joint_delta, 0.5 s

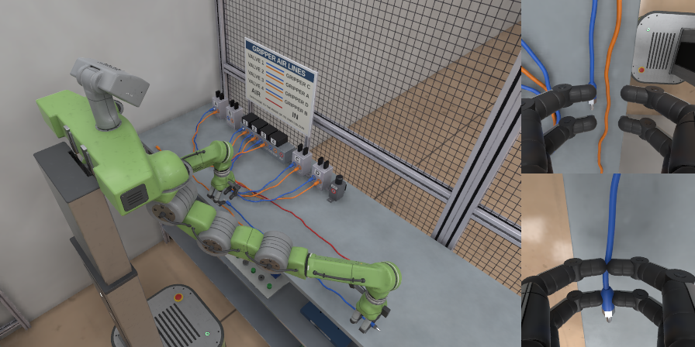R joints 58 51 19 29 138 123 78, 405 -712 42, 0 1 -100, 100 3 0, 0, tips 19 -8 130, 18 7 129, -18 10 128, -18 -12 129. L joints -35 -33 94 52 60 -148 97, 384 -14 57, 0 0 -100, -100 -3 0, 22, tips 18 19 131, 18 -19 131, -18 -19 131, -18 19 131. Torso joints 709. Base. Camera -236 -929 1217, 49 55 -68, 75 -66 1

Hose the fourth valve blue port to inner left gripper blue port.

Rt500520485i500470475m500472479r500530478 L500499500500500500500500t500500500i500500500m500499500r500500500 B504481500
